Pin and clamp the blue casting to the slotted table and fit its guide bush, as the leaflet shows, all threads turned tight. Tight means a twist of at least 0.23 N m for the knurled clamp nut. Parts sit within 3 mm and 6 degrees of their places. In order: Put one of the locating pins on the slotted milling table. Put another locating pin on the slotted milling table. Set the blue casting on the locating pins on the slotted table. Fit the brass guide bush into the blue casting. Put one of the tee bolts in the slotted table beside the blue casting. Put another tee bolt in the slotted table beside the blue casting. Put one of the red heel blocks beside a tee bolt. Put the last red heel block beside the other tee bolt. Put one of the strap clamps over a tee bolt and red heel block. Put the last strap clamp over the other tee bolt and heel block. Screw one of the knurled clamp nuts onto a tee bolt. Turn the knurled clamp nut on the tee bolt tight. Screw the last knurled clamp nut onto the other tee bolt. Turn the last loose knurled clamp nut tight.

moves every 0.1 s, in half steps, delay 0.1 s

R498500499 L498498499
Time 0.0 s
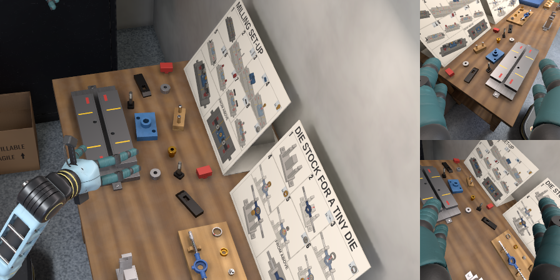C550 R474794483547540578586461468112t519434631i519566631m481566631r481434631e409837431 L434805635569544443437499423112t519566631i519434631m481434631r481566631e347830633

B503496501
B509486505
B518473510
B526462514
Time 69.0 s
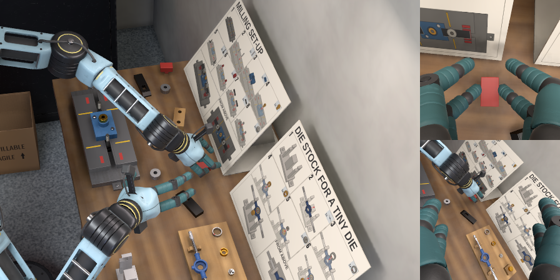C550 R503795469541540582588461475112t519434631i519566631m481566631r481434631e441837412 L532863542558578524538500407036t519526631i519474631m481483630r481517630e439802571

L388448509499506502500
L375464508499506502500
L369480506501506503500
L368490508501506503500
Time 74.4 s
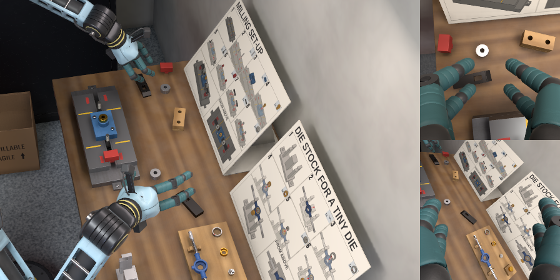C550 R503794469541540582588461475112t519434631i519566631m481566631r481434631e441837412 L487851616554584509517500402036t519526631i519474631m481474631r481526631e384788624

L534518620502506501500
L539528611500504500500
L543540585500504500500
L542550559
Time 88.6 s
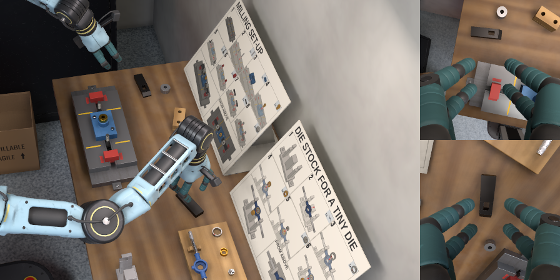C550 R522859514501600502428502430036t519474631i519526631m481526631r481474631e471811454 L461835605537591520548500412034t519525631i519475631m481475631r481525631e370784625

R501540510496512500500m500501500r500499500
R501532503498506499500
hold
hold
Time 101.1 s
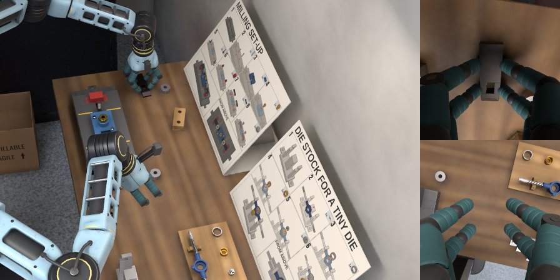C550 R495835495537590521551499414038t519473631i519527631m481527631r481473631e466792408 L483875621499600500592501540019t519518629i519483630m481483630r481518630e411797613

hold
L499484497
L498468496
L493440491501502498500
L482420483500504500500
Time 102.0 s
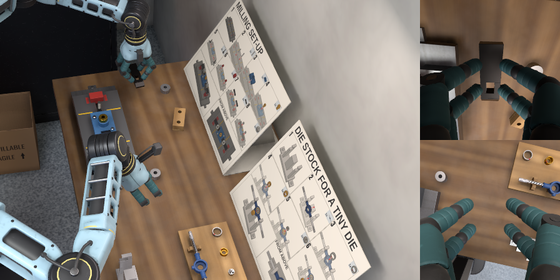C550 R495835495537590521551499414038t519473631i519527631m481527631r481473631e466792407 L477858613501600501593499537019t519518629i519483630m481483630r481518630e403790618

L407466397499510502500
L407476397498510503500e451490516
L414482405498508503500e461490512
L428488418498506503500t500475488m500540473e473492507
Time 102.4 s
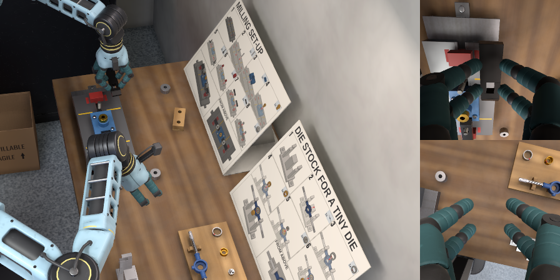C550 R494835495537590521551499414038t519473631i519527631m481527631r481473631e466792408 L463853597501600501595499531019t519518629i519483630m481483630r481518630e392787623

L451504446
L475520471
L490520489
L498512496
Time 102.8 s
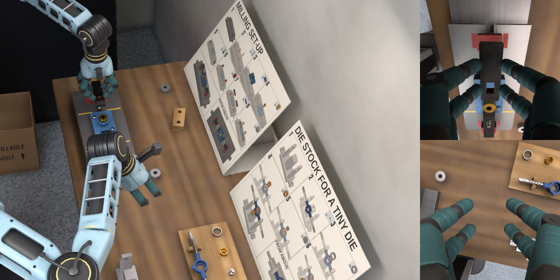C550 R494835495537590521551499414038t519473631i519527631m481527631r481473631e466792408 L455854588500600501596500529019t519518629i519483630m481483630r481518630e388787624

hold
hold
hold
hold
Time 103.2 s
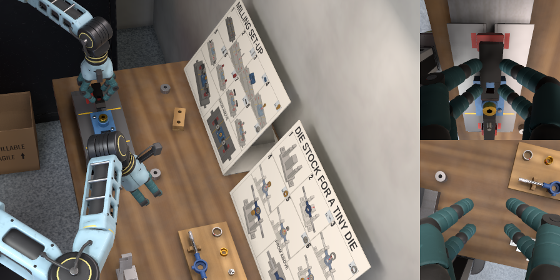C550 R495835495537590521551499414038t519473631i519527631m481527631r481473631e466792408 L455855588499600500596500529019t519518629i519483630m481483630r481518630e388787623

L497498501
L497502501
L497504501498498499500
L496508500
L496510500
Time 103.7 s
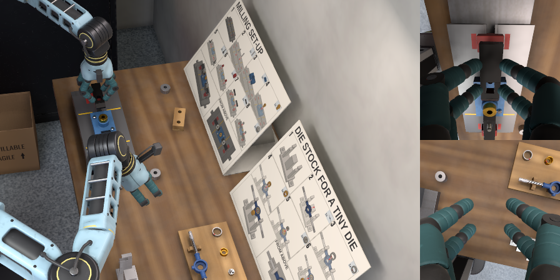C550 R495835495537590521551499414038t519473631i519527631m481527631r481473631e466792408 L455856588499600500596500529019t519518629i519483630m481483630r481518630e388787624

L498512499500500500500
L498512499
L499512497
L498512499
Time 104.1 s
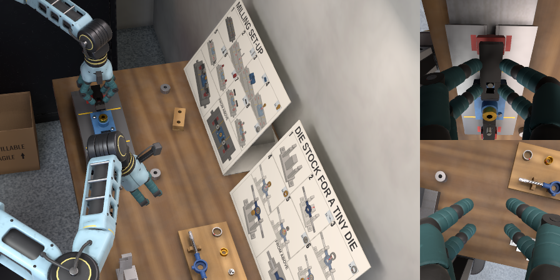C550 R494835495537590521551499414038t519473631i519527631m481527631r481473631e466792408 L455858589500600500595501530019t519518629i519483630m481483630r481518630e388788624

L498512499
L498512499
L497512498
L497510498
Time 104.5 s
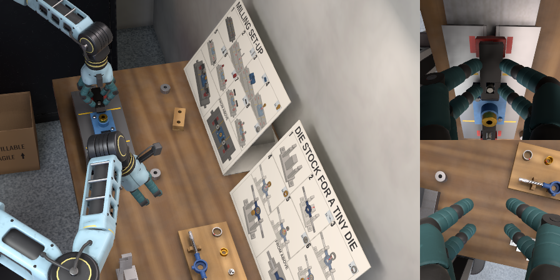C550 R495835495537590521551499414038t519473631i519527631m481527631r481473631e466792408 L455860589499600500595501530019t519518629i519483630m481483630r481518630e389789623

hold
L498502499
Lt500476489i500539473m500540472
hold
hold
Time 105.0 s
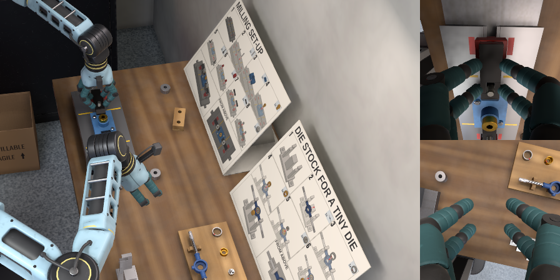C550 R494835495537590521551499414038t519473631i519527631m481527631r481473631e466792408 L454862589500600500595501530019t519518629i519483630m481483630r481518630e389789623

Lt500485494i500526487m500527486r500474487
Lt500497499i500505498m500505498r500495498
Lt500502500i500498500m500498500r500502500
Lt500503500i500496500m500496500r500503500
Lt500504500i500496500m500496500r500504500
Li500497500
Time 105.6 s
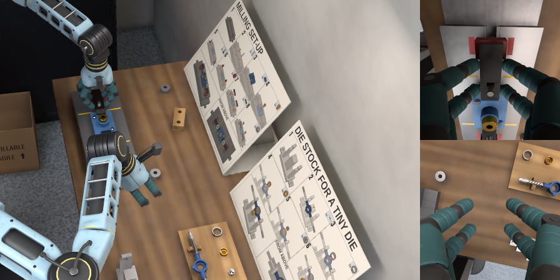C550 R495835495537590521551499414038t519473631i519527631m481527631r481473631e466792408 L455862589499600500595501530026t519522630i519480630m481480630r481521630e389789623

Li500496500m500496500
Lt500502501i500496501m500496501r500503501
Lt500502501i500496501m500496501r500503501
Lt500502501i500497501r500503501
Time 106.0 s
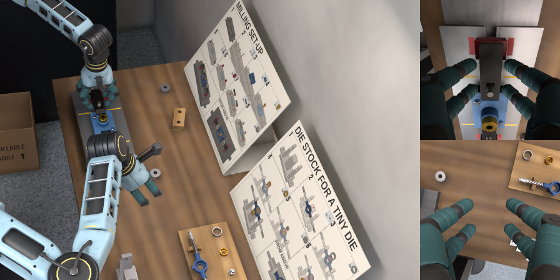C550 R494835495537590521551499414038t519473631i519527631m481527631r481473631e466792408 L454862589500600500595501530034t519525630i519475631m481475631r481525630e389789623

Lm500498500
Lt500501500i500498500
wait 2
L498484499t500503500i500498500m500498500r500503500
L500466496500502500500i500498500
L516450481502508497500m500498500
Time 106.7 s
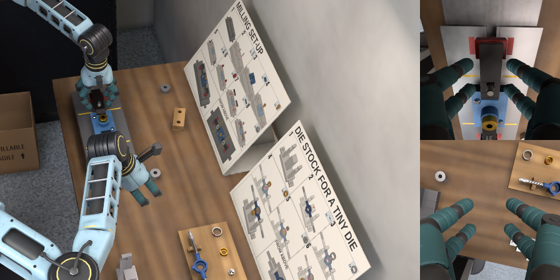C550 R495835495537590521551499414038t519473631i519527631m481527631r481473631e466792408 L455861589500600500595501530039t519528631i519472631m481473631r481527631e389789623

L533444464504516493500
L557452438506528482500
L574466418508538475500e569488480
L585480406509548468500e580490470
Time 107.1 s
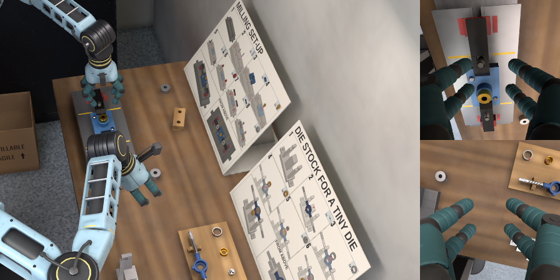C550 R494835495537590521551499414038t519473631i519527631m481527631r481473631e466792408 L461852582505600502598494519042t519529631i519471631m481471631r481529631e393787622

L590488402509556468500
L593494401509560477500
R498498499 L594498402508562491500
L596502403506562506500
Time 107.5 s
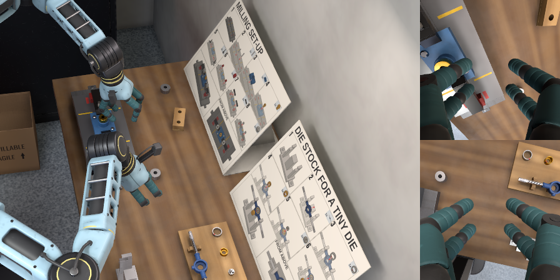C550 R494835495537590521551499414038t519473631i519527631m481527631r481473631e466792408 L477850566521598503597479487042t519529631i519471631m481471631r481529631e407786616

L596508403505560519500
L596520403504556528500
L589536408503550530500
L569554427502540524500
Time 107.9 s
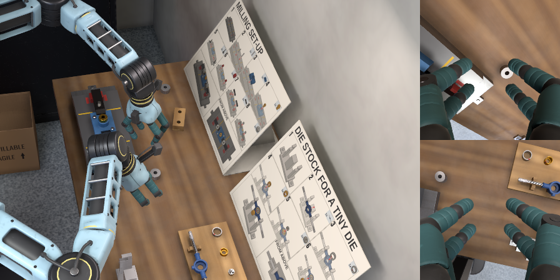C550 R495835495537590521551499414038t519473631i519527631m481527631r481473631e466792408 L494853550509600500588492454042t519529631i519471631m481471631r481529631e427787600

L544564449501530514500
L521562473501518505500
L508552491
L500532500
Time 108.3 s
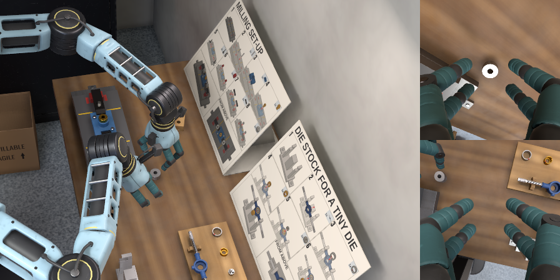C550 R495835495537590521551499414038t519473631i519527631m481527631r481473631e466792408 L501863541499600501580501439042t519529631i519471631m481471631r481529631e437793581

hold
hold
hold
L497500501
hold
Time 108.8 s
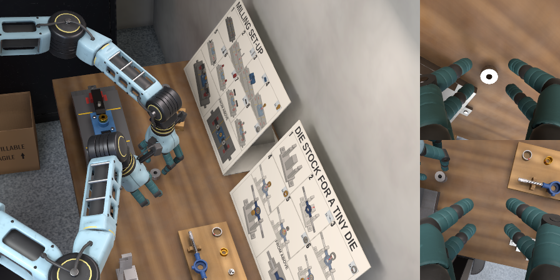C550 R495835495537590521551500414038t519473631i519527631m481527631r481473631e466792408 L501866541500600501579501439042t519529631i519471631m481471631r481529631e437795580

L496512502
L496532502497500501500
L496546502
L496548502
L496536502
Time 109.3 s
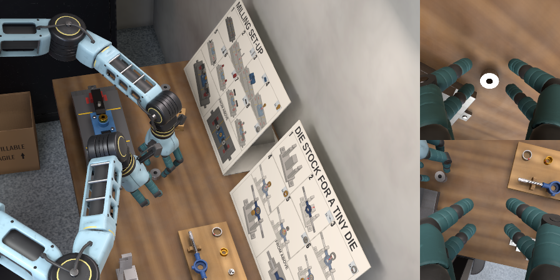C550 R495835495537590521551500414038t519473631i519527631m481527631r481473631e466792408 L501870541499600500579501439042t519529631i519471631m481471631r481529631e437797579

L496520502
hold
hold
hold
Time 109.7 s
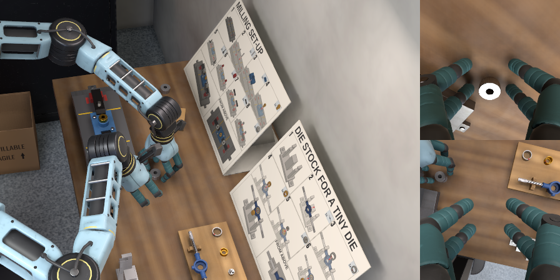C550 R495835495537590521551500414038t519473631i519527631m481527631r481473631e466792408 L501875541499600500579501439042t519529631i519471631m481471631r481529631e437800578

hold
hold
L498500503
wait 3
Lt500492500i500508500m500508500r500492500
Lt500484501i500508502m500511500r500489500
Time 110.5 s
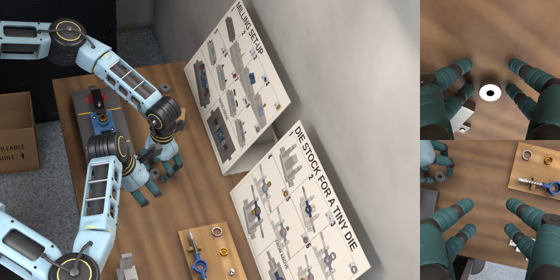C550 R495835495537590521551500414038t519473631i519527631m481527631r481473631e466792408 L501875541499600500579500439042t519529631i519471631m481471631r481529631e437800578

Lt500484501i500508502m500517496r500483496
Lt500487500i500509501m500517495r500483495
Li500511499m500517494r500483494
Li500512499
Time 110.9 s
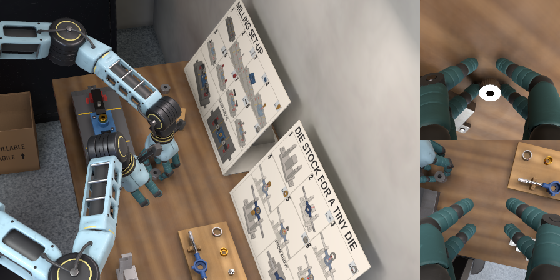C550 R495835495537590521551500414038t519473631i519527631m481527631r481473631e466792408 L501875541499600500579500439018t519513632i519479633m481480631r481521630e437800578

Li500512498
Li500510498
Li500503499
Li500499500
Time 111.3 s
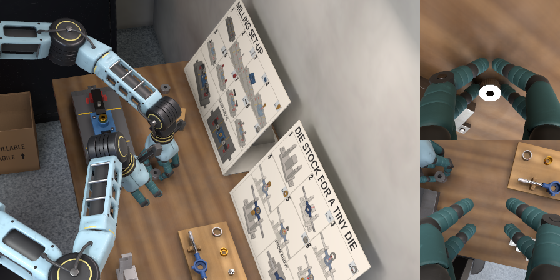C550 R495835495537590521551500414038t519473631i519527631m481527631r481473631e466792408 L501875541499600500579500439002t519510631i519492631m481480630r481520630e437800578

hold
hold
L496484502
L496468502500496500500
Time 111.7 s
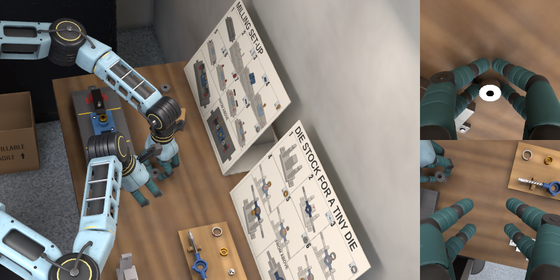C550 R495835495537590521551500414038t519473631i519527631m481527631r481473631e466792408 L501875541499600500579500439002t519510631i519492631m481480630r481520630e437800578

L492448502500478500500
L486438504500454500500
L475434506500432500500
L466438510500418500500
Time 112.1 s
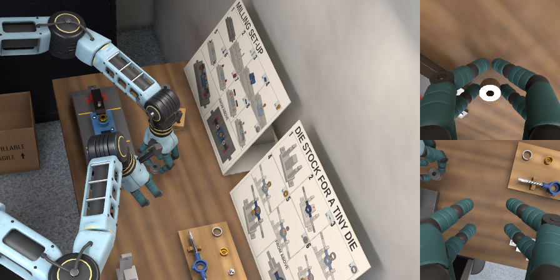C550 R495835495537590521551500414038t519473631i519527631m481527631r481473631e466792407 L500867542500600500588500453002t519510631i519491631m481480630r481520630e437796581

L458448512500412500500
L455458513500408500500
L452468514500408500500e478478541
L451474516499408502500e477482540
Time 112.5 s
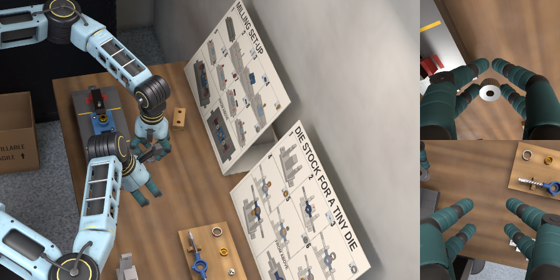C550 R495835495537590521551500414038t519473631i519527631m481527631r481473631e466792407 L494858544501600500600499502002t519510631i519491631m481480630r481520630e434792589

L450480515499408502500e475486539
L450484515499408502500e478492533
L450488515499408502500e475492534
L447490515499408502500
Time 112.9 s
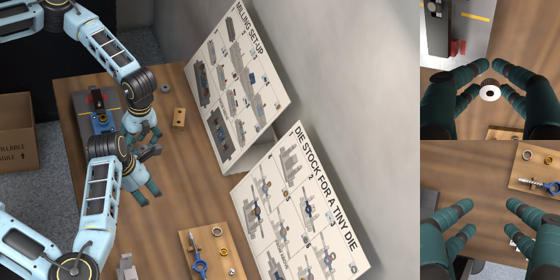C550 R495835495537590521551500414038t519473631i519527631m481527631r481473631e466791407 L486855546501600500585499553002t519510631i519491631m481480630r481520630e429789596

L447492515499408502500
L445492514499408502500
L444492516499408502500
L443492515499408502500
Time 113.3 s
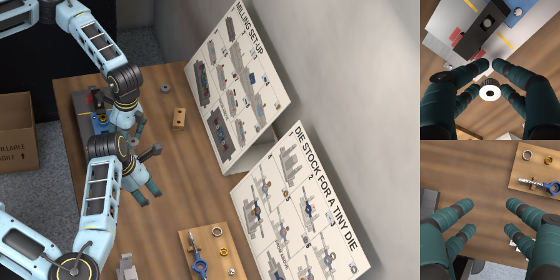C550 R495835495537590521551500414038t519473631i519527631m481527631r481473631e466791407 L477854549501600500545500589002t519510631i519491631m481480630r481520630e424788602

L439492517499408502500
L434490517499408502500
L431490520499418502500e458490536
L433492519499430502500
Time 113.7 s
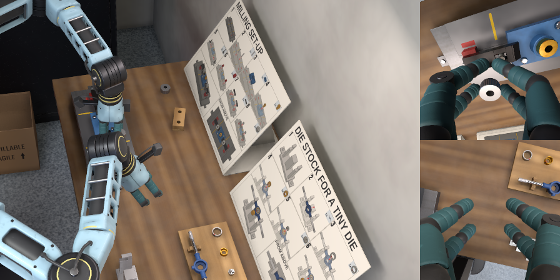C550 R495835495537590521551500414038t519473631i519527631m481527631r481473631e466791407 L467852552501600500492500600002t519510631i519491631m481480630r481520630e418787609

L452508514499454502500
L474520505
L490522501
hold
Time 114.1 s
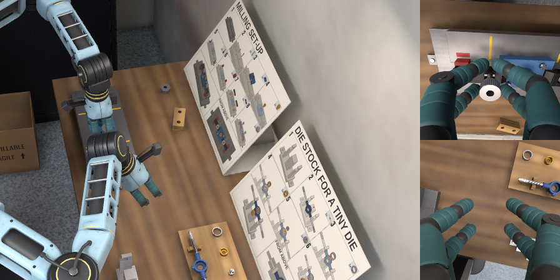C550 R494835495537590521551499414038t519473631i519527631m481527631r481473631e466792408 L460854554501600500467501594002t519510631i519491631m481480630r481520630e412787613

hold
hold
hold
L498500499501500498500
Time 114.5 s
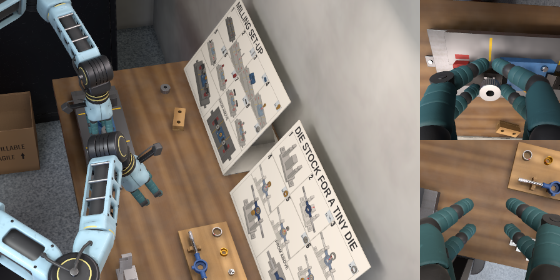C550 R495835495537590521551499414038t519473631i519527631m481527631r481473631e466792408 L460855554500600500467501594002t519510631i519491631m481480630r481520630e412788613

L498504499
L498508499501502498500
L498510499501502498500
L498512499
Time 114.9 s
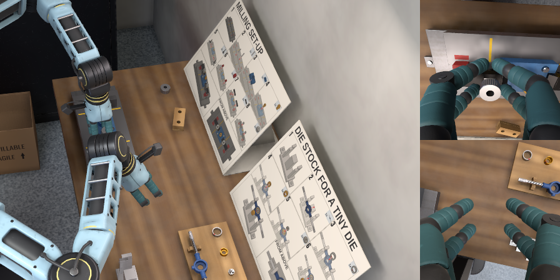C550 R495835495537590521551499414038t519473631i519527631m481527631r481473631e466792408 L460856554501600500467500595002t519510631i519491631m481480630r481520630e412788613

L498510499
L498508499
hold
hold
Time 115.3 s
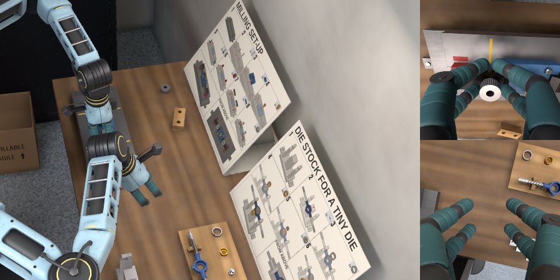C550 R495835495537590521551499414038t519473631i519527631m481527631r481473631e466792408 L460858554502600500468500595002t519510631i519491631m481480630r481520630e413789613

L496500507500548500500
L495498516501598503500
L498498522501636503500
L502498524501646503500
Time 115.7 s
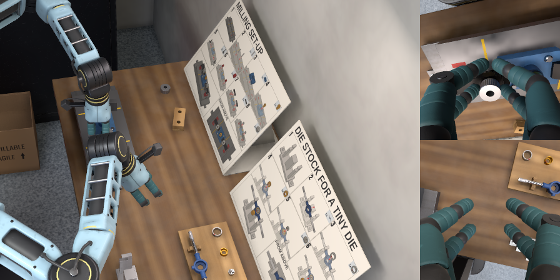C550 R495835495537590521551499414038t519473631i519527631m481527631r481473631e466792408 L460857555501600500500500600002t519510631i519491631m481480630r481520630e412789613

L508498521502650501500e495492504
L512500519502650501500e503488499
L517500515501650498500
L519500511500648500500
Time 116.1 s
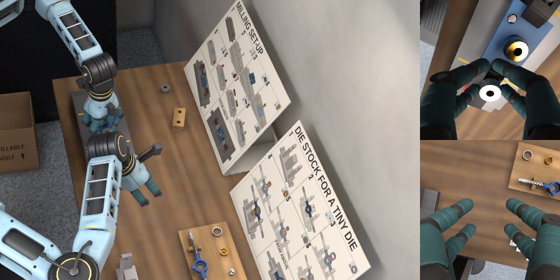C550 R495835495537590521551499414038t519473631i519527631m481527631r481473631e466792408 L461857559500600500577500564002t519510631i519491631m481480630r481520630e410788614

L520500505501650498500
L522500502501650498500
L522500494501650498500e522494485
L520500489501650498500
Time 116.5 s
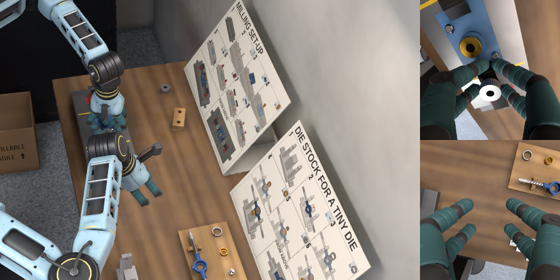C550 R495835495537590521551499414038t519473631i519527631m481527631r481473631e466792408 L465858560500600500598500481002t519510631i519491631m481480630r481520630e412787613

L518500485501650498500
L514500480501650498500
L510500478500648500500
L505500475500648500500
